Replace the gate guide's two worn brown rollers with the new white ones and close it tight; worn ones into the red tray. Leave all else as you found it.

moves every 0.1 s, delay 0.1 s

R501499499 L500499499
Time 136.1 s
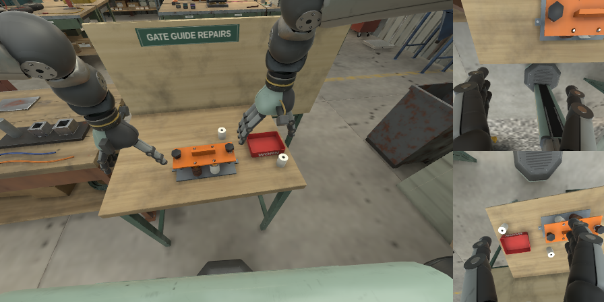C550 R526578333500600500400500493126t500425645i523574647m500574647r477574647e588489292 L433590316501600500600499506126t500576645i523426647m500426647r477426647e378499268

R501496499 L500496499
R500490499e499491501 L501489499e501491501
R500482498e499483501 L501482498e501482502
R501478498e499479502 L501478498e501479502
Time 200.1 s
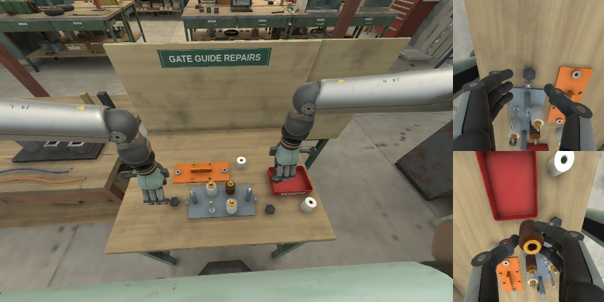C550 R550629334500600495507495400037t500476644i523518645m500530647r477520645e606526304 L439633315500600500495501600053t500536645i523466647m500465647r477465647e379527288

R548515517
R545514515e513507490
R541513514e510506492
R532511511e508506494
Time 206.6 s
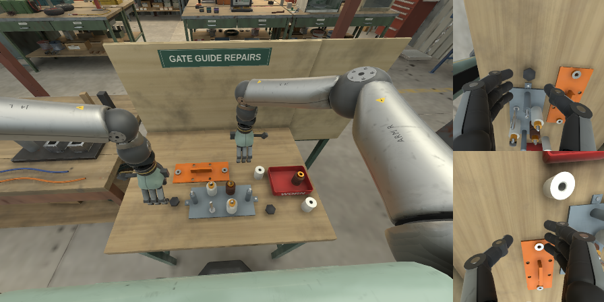C550 R516643366500600495507495400054t500464645i523534646m500535646r477535647e565541322 L439633314500600499495501600053t500536645i523466647m500465647r477465647e379527288

R522500484
R529501480
R532502477
R532504476
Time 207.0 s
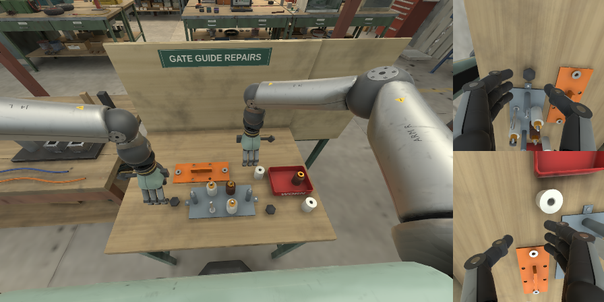C550 R524643360500600495506495400054t500464645i523534646m500535646r477535647e575540320 L439633314500600499495501600053t500536645i523466647m500465647r477465647e379527288

R530507478
R520514485e514505495
R510520492
R503518497
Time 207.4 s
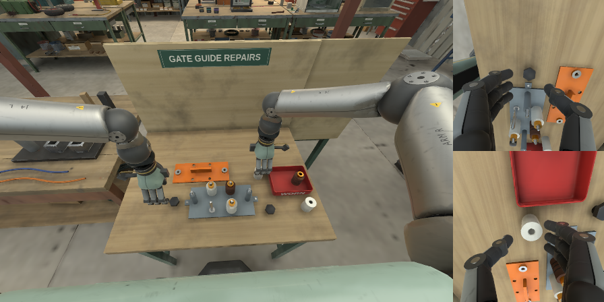C550 R535647352500600495506495400054t500464645i523534646m500535646r477535647e587541317 L439633315500600500495500600053t500536645i523466647m500465647r477465647e379527289

R501513498
R500506499
R501501499
hold
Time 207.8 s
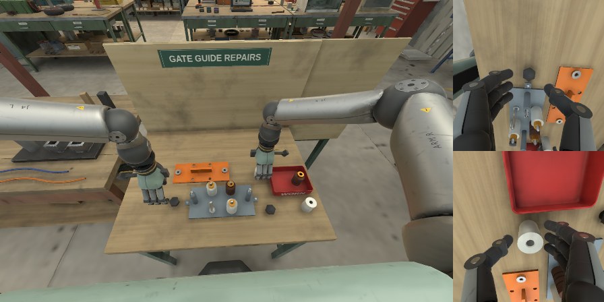C550 R536654351500600494506494400054t500464645i523534646m500535646r477535647e587544317 L439633314500600499495501600053t500536645i523466647m500465647r477465647e379527288

hold
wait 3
R500499499
R499499499
hold
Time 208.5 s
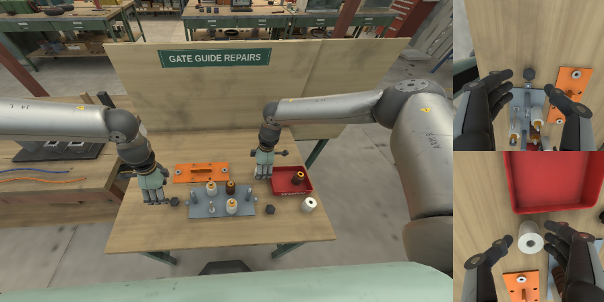C550 R536653351500600495507495400054t500464645i523534646m500535646r477535647e587544317 L439633315500600500495501600053t500536645i523466647m500465647r477465647e379527288

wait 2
R500499499t500503500i500497500m500497500r500497500
R499499498t500507500i500493500m500493500r500493500
Rt500510500i500490500m500490500r500490500
Rt500512500i500489500m500489500r500489500
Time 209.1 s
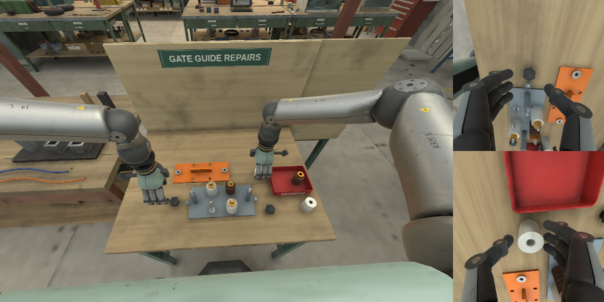C550 R536653351500600495506495400049t500466645i523532646m500533646r477532647e587544317 L439633315500600500495501600053t500536645i523466647m500465647r477465647e379527288

R500499499t500511500i500489500m500488500r500489500
Rt500505498i500499499m500498499r500499499
Rt500513495i500498498m500492497r500497498
Rt500521491i500494497m500487495r500494497
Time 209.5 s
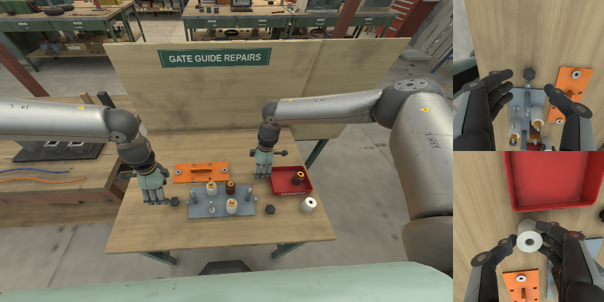C550 R536653351500600495507495400038t500473645i523521646m500528647r477522646e587544317 L439633315500600500495501600053t500536645i523466647m500465647r477465647e379527288

Rt500520492m500484496r500493498
Rt500520492i500492498m500478494r500491497
Rt500519493r500491498
Rr500492498
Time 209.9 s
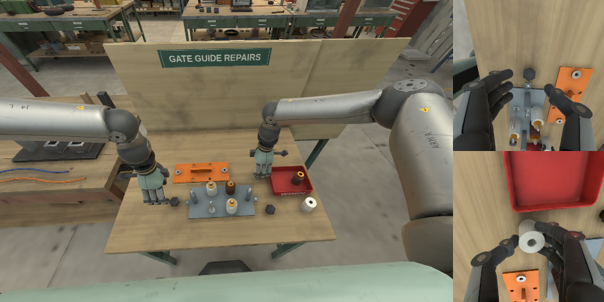C550 R536653351500600495507495400035t500477643i523518644m500530647r477519645e587544317 L439633314500600499495501600053t500536645i523466647m500465647r477465647e379527288

R500496499t500520493
R496484496
R490470491
R479461482
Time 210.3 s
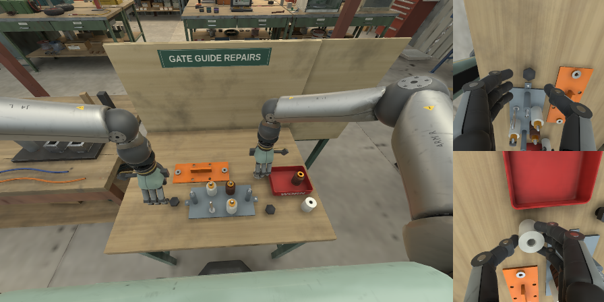C550 R534649350500600495506495400035t500477644i523518644m500530647r477518645e587543317 L439633314500600499495501600053t500536645i523466647m500465647r477465647e379527288

R469459474
R464460471e481475503
R462462469e476466502
R462469468
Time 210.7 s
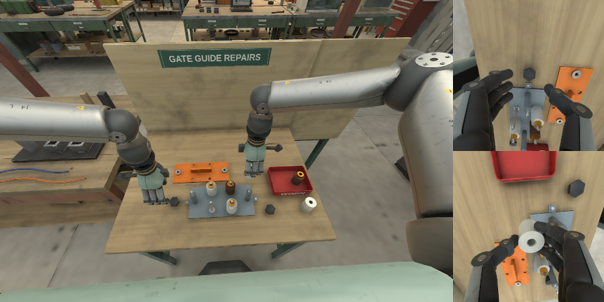C550 R521632340500600495506495400035t500477644i523518644m500530647r477518645e584533317 L439633315500600500495501600053t500536645i523466647m500465647r477465647e379527288

R459477466
R457491464
R455501463
R454506462
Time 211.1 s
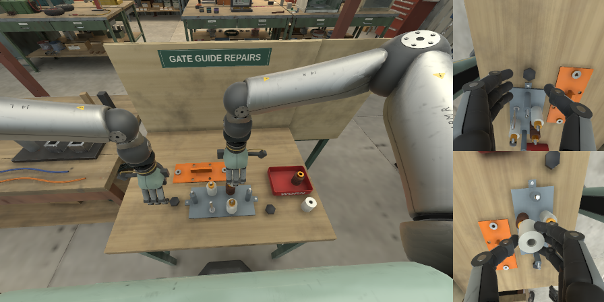C550 R502625325500600495506495400035t500477644i523518644m500530647r477518645e572526319 L439633315500600499495501600053t500536645i523466647m500465647r477465647e379527289

R456506465e454499503
R465506470e459493499
R478505480e473496498
R490503490
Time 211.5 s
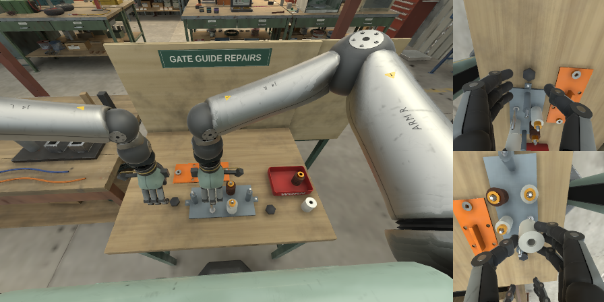C550 R485628311501600495506495400035t500477644i523518644m500530647r477518645e553526320 L440633315500600500495501600053t500536645i523466647m500465647r477465647e380527289

hold
R502499500
hold
hold
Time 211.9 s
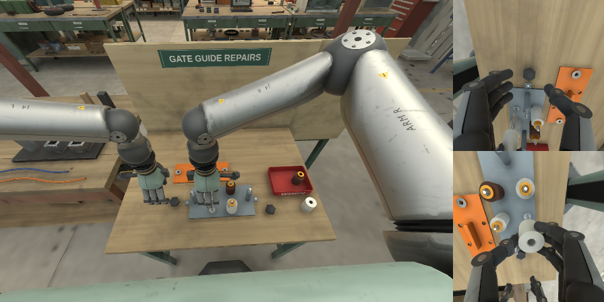C550 R483628310500600495506495400035t500477644i523518644m500530647r477518645e549526320 L439633315500600499495501600053t500536645i523466647m500465647r477465647e380527289

hold
R501503499499500500500
R501507500497500500500
R501509501
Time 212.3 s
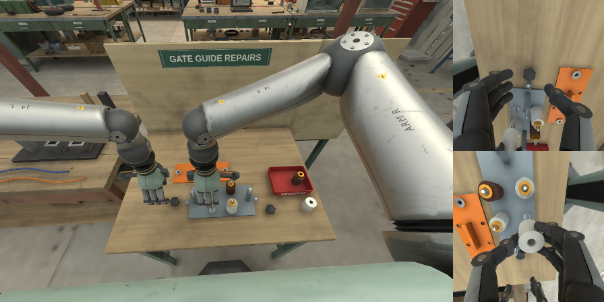C550 R483630310500600494506493400035t500477644i523518644m500530647r477518645e550527320 L439633315500600500495500600053t500536645i523466647m500465647r477465647e380527289

R501509500498500501500
R501508499
R501507499
hold
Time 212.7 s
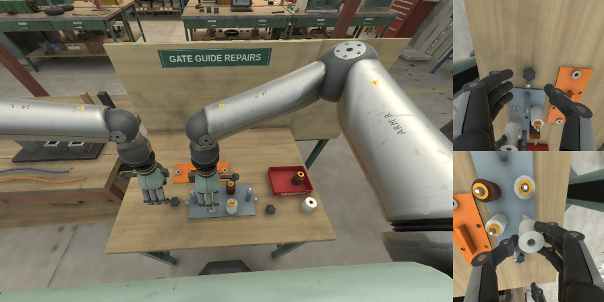C550 R483634310500600491506491401035t500477644i523518644m500530647r477518645e550530321 L439633315500600499495501600053t500536645i523466647m500465647r477465647e380527288

R501501499
Rt500519493m500477493r500494498
hold
R501501499
R501511499
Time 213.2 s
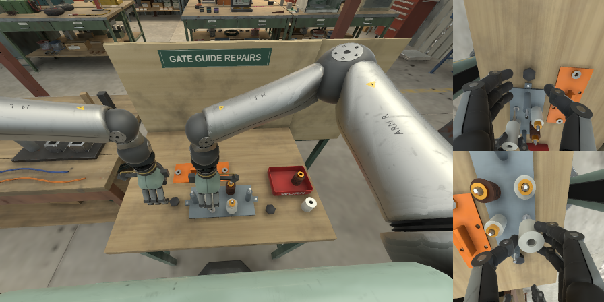C550 R483635310500600491506491401035t500477644i523518644m500530647r477518645e550531321 L439633315500600500495501600053t500536645i523466647m500465647r477465647e380527289

R501523499
R501529499
R501529499
R501523499
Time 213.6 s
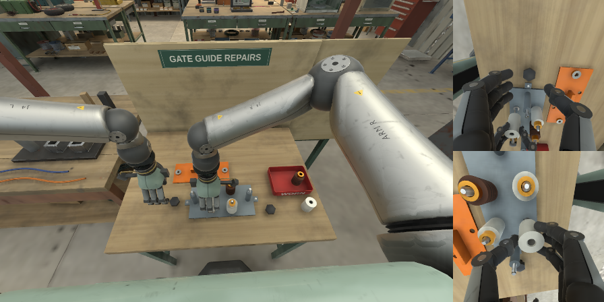C550 R483643310500600491506491401035t500477644i523518644m500530647r477518645e548537322 L439633315500600500495501600053t500536645i523466647m500465647r477465647e380527289

R501514499
R501506499
hold
hold
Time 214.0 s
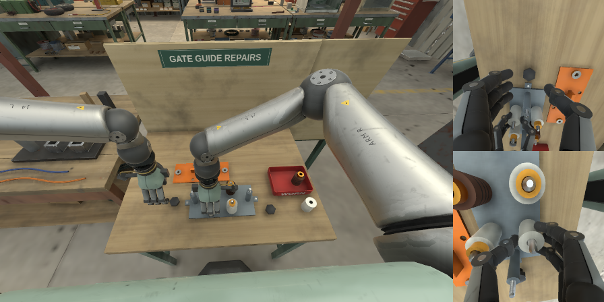C550 R483651310500600491507491401035t500477644i523518644m500530647r477518645e547542322 L439633315500600500495501600053t500536645i523466647m500465647r477465647e380527289

hold
Rt500510497i500497499m500488497r500497499
R501498499t500501500i500499500m500499500r500499500
Rt500499500i500501500m500501500r500501500
hold
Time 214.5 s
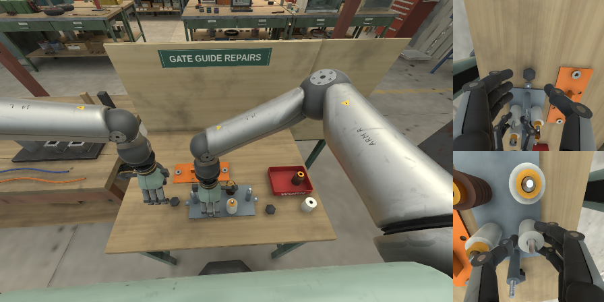C550 R483651310500600491507491401038t500475644i523518645m500531647r477518645e547542322 L439633315500600500495501600053t500536645i523466647m500465647r477465647e380527289

Rt500500499i500501500m500501500r500501500
R501496499t500499500i500501500r500502500
R501483499t500495500i500506500m500505500r500506500e501487499
R503470501t500490501i500514501m500509500r500515501e505477498
R514467513501500500500t500490500i500514501m500507499r500514501
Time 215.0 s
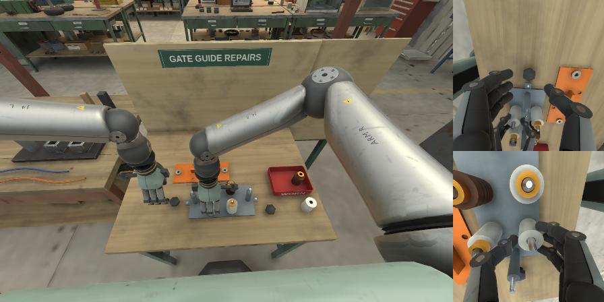C550 R483648310500600491506491401042t500473644i523521645m500533647r477521645e547539322 L439633315500600499495501600053t500536645i523466647m500465647r477465647e380527288

R526471526502500500500t500493500i500510501m500503499r500509501
R534481536502500500500m500499500
R537492539502500499500m500498500
R530498531m500497500r500501500
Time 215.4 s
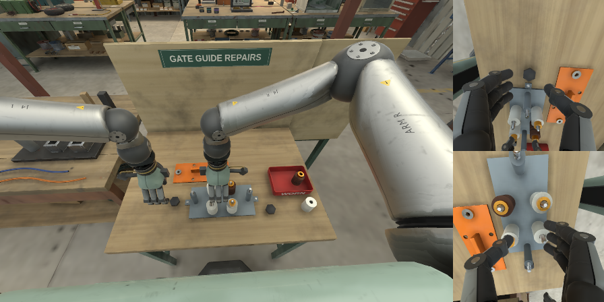C550 R493636321500600493506493400057t500464644i523534646m500539646r477534646e558530321 L440633315500600500495500600053t500536645i523466647m500465647r477465647e380527289

R520498521m500497500
R510498510501500500500
R503499502
hold
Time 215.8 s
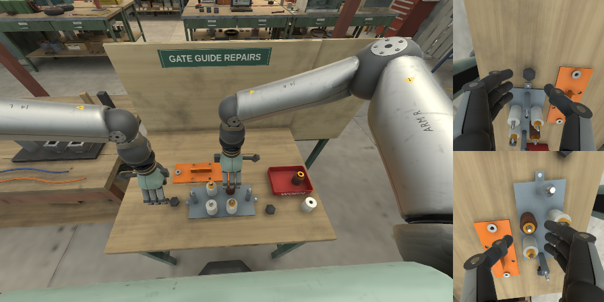C550 R502635331500600494506494400054t500464644i523535646m500536647r477535646e565528320 L439633314500600499495501600053t500536645i523466647m500465647r477465647e379527288

hold
R501499499
hold
hold
hold
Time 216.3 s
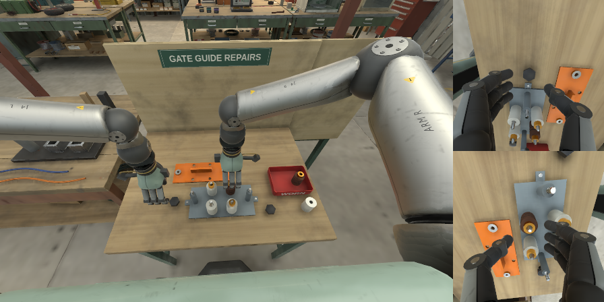C550 R502635331500600495506495400054t500464644i523535646m500535647r477535646e565528320 L439633315500600500495501600053t500536645i523466647m500465647r477465647e379527288

R501513498
R502526498
R502529498
R501525500
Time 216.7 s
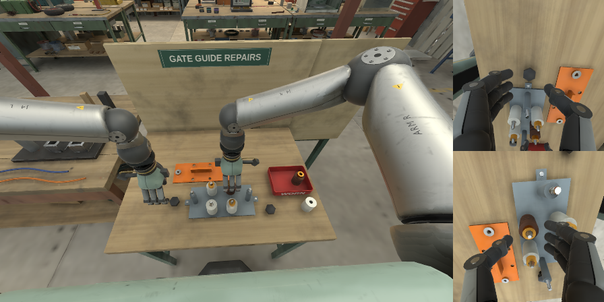C550 R502642331501600495506495400054t500464644i523535646m500535647r477535646e565532321 L439633315500600500495500600053t500536645i523466647m500465647r477465647e379527289

R501519499e494510502
R501512499
R501506498
hold
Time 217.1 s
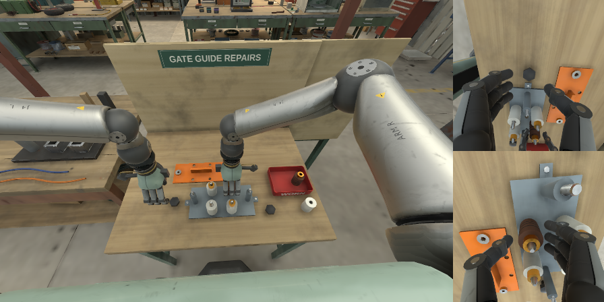C550 R502650331500600495507495400054t500464644i523535646m500535647r477535646e563537322 L439633315500600500495501600053t500536645i523466647m500465647r477465647e379527288

R501499499
hold
Rt500501500i500499500m500498500r500498500
Rt500505500i500495500m500495500r500495500
R501498499t500508500i500492500m500492500r500492500
Rt500511500i500490500m500490500r500490500
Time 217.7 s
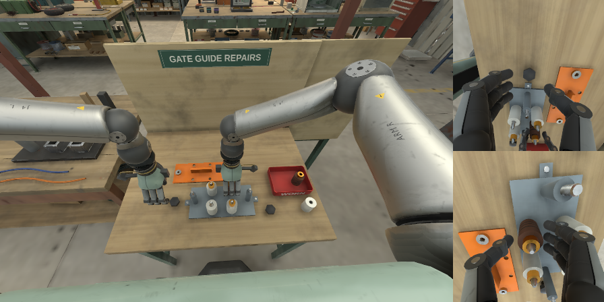C550 R502650331500600495507495400049t500466644i523532646m500532647r477532647e563538322 L439633315500600499495501600053t500536645i523466647m500465647r477465647e379527288

R501500499t500502500i500499500m500499500r500499500
Rt500506498i500499500m500497499r500498499
Rt500514495i500496498m500492497r500495498
Rt500520493i500491498m500488497r500490498
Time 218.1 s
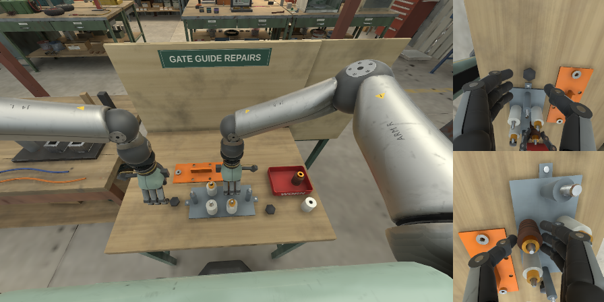C550 R502650331500600495507495400039t500473644i523527646m500529647r477527646e563538322 L439633315500600500495500600053t500536645i523466647m500465647r477465647e379527289

Ri500492498m500488497r500492498
Rt500519494i500491498m500481496r500491498
Ri500493499m500479495r500492498
Rt500519493m500478495
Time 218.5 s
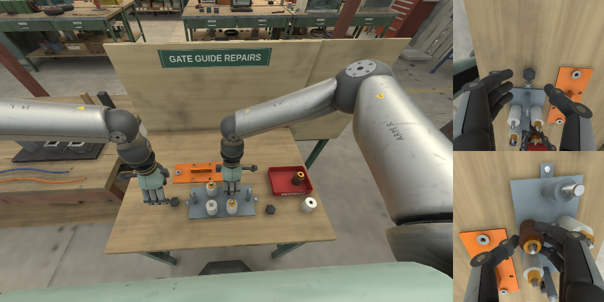C550 R502650331500600495506495400036t500477643i523518644m500531647r477520645e563538322 L439633314500600499495501600053t500536645i523466647m500465647r477465647e379527288

hold
R501497499t500519493i500497499m500480495
R501484499t500518494r500495499
R501468499i500498499
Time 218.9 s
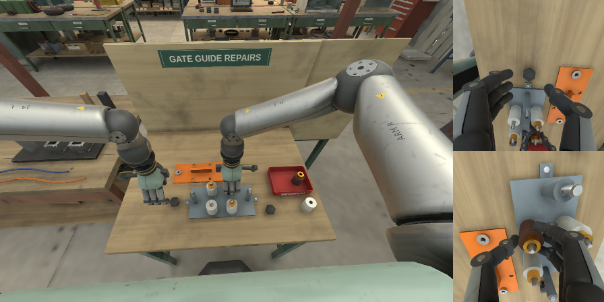C550 R502649331500600495507495400036t500476643i523517644m500530647r477519645e563538322 L439633314500600499495501600053t500536645i523466647m500465647r477465647e379527288

R501454498
R503448499t500517495m500481496
R517455502t500516495i500499500r500495499
R533467506t500515495r500496499
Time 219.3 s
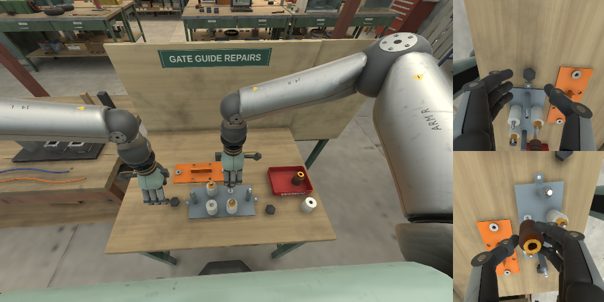C550 R503630331500600495507495400036t500477644i523518644m500530647r477519645e567527320 L439633315500600500495500600053t500536645i523466647m500465647r477465647e380527289

R547483508t500514495m500481495e537486487
R554497509t500513496m500482496
R554508509500499500500t500512496i500499500r500496499
R553515509r500497499
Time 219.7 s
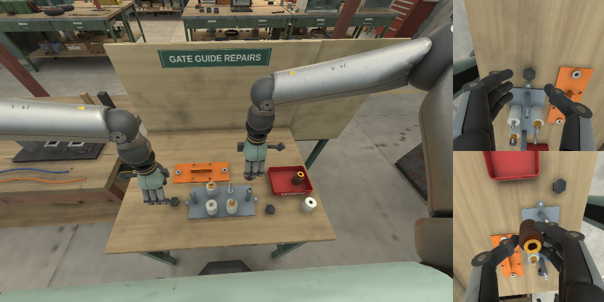C550 R524625335500600495507495400036t500477644i523518645m500530647r477519645e583520314 L439633315500600499495501600053t500536645i523466647m500465647r477465647e379527289

R552518508500500499500m500483496
R551519508t500511497e529509487
R550519508e527511487
R547517509e528519487
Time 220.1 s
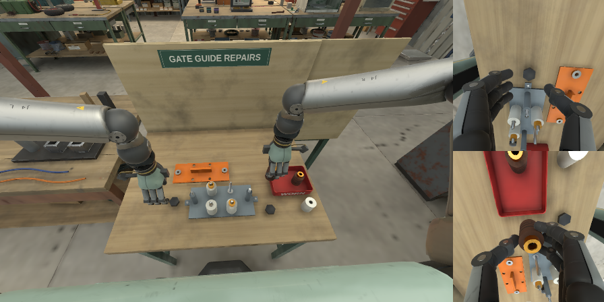C550 R547633339500600495507495400037t500476644i523518645m500530647r477520645e599525308 L439633315500600499495501600053t500536645i523466647m500465647r477465647e379527288

R536514506i500500499e521518490
R525512503m500484496r500498499
R512505501
hold
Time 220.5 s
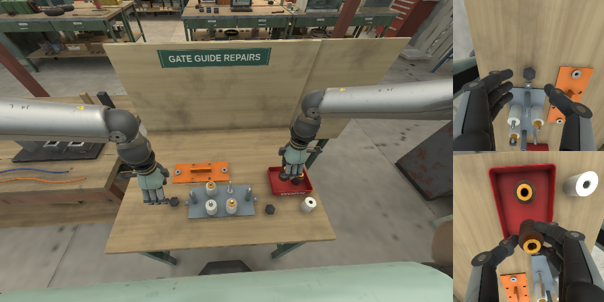C550 R560639341500600495507494400037t500476644i523518644m500530647r477520645e608531303 L439633315500600499495501600053t500536645i523466647m500465647r477465647e379527288

hold
hold
R500499499t500514495i500498500m500482495r500495499
hold
hold
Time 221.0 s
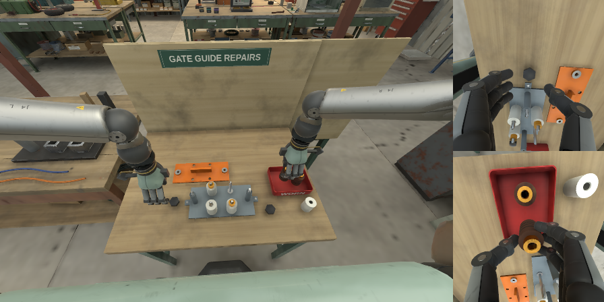C550 R561639342501600495507495400036t500476644i523518644m500530647r477519645e609531303 L439633315500600500495501600053t500536645i523466647m500465647r477465647e379527288

hold
R498509500
R497520500t500513496i500499500m500482496r500497499
R498524500
R499523500
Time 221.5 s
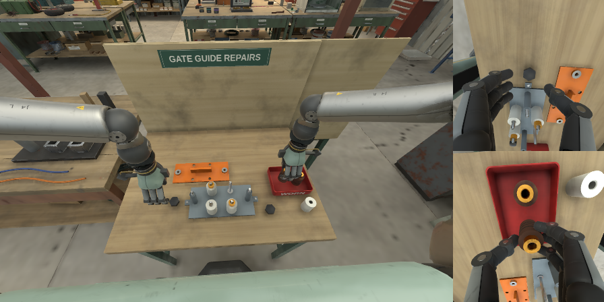C550 R560644342501600495507495400036t500476644i523518645m500530647r477519645e608534305 L439633315500600500495500600053t500536645i523466647m500465647r477465647e379527289

R500517499e499517503
R500511499e502514501
R500504499t500512496m500483496e500508501
Re499504501
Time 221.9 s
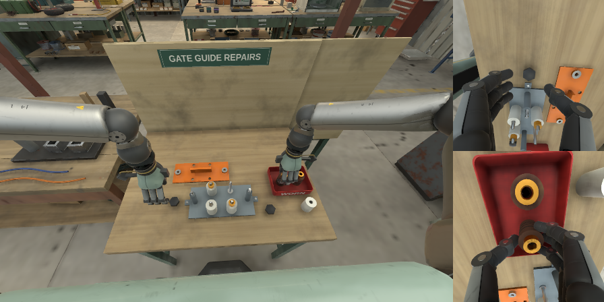C550 R560652342501600495507494400036t500476644i523518645m500530647r477519645e607540306 L439633314500600499495501600053t500536645i523466647m500465647r477465647e379527288

hold
hold
Rt500509497m500487497r500498499
Rt500503499i500499500m500496499r500499500
R500499498t500499500i500501500m500501500r500501500
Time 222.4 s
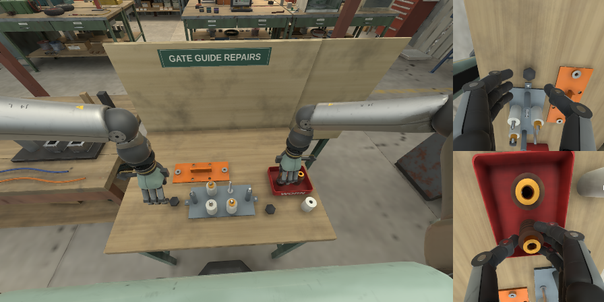C550 R560652342501600495507495400037t500476644i523518645m500530647r477519645e608541306 L439633315500600500495501600053t500536645i523466647m500465647r477465647e379527288

hold
R500499499i500502500m500501500r500501500
R500497499t500499500i500502500r500501500
R500485499t500497500i500504500m500503500r500504500
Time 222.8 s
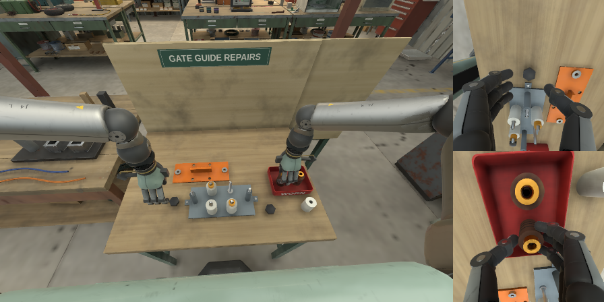C550 R560651342501600495507495400040t500474644i523519645m500532647r477520646e608541306 L439633315500600499495501600053t500536645i523466647m500465647r477465647e379527288

R502473497500502500500t500492500i500510501m500506500r500511500
R511470486501509500500t500490500i500513501m500508499r500513500
R522475473500518500500i500511501m500504499r500510501e528490474
R530486464500525500500i500507501m500501499e534497466
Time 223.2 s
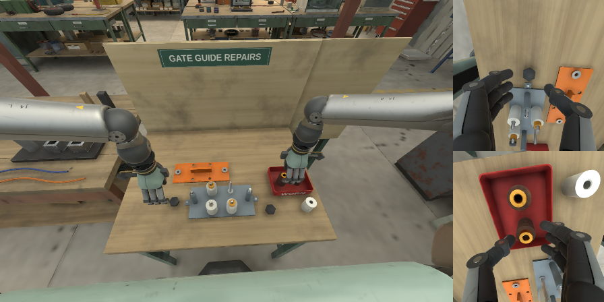C550 R564641338500600495497495400054t500467645i523529646m500538647r477531646e613537301 L439633314500600499495501600053t500536645i523466647m500465647r477465647e379527288

R533498460500528500500m500498500e534506462
R534505459500528500500m500497500r500501500
R531506463500526500500i500501500
R524505470499522500500
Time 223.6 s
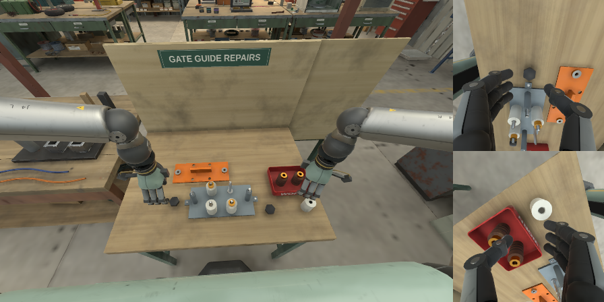C550 R577641321498600496457496410055t500464644i523534646m500537647r477534646e628538284 L439633315500600500495500600053t500536645i523466647m500465647r477465647e379527289

R516503480499514500500
R508501489500507500500m500499500
hold
hold
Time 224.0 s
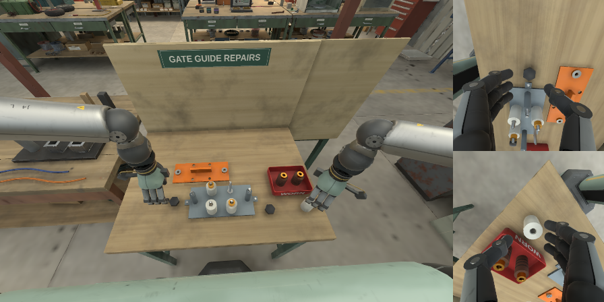C550 R584642314497600496441495419054t500464644i523535646m500535647r477535646e635543272 L439633315500600500495500600053t500536645i523466647m500465647r477465647e379527289

hold
hold
hold
R496508496
R492517494
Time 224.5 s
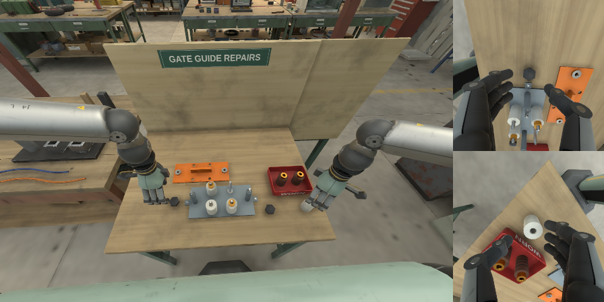C550 R584642314497600496441495419054t500464644i523535646m500535647r477535646e635542272 L439633315500600499495501600053t500536645i523466647m500465647r477465647e379527289

R494521495
R498519498500501500500
R499513499
R499509499500500500500
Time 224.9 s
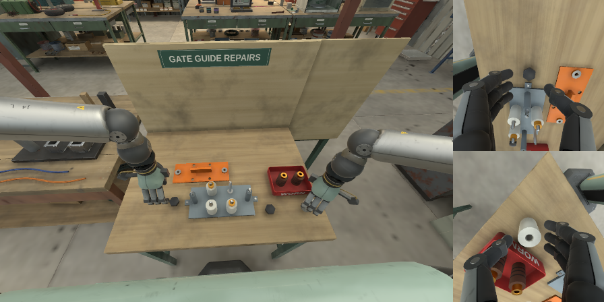C550 R582652313497600496441495420054t500464644i523535646m500535647r477535646e634545275 L439633315500600499495501600053t500536645i523466647m500465647r477465647e379527289

hold
R500500499e501504500
R500499499
hold
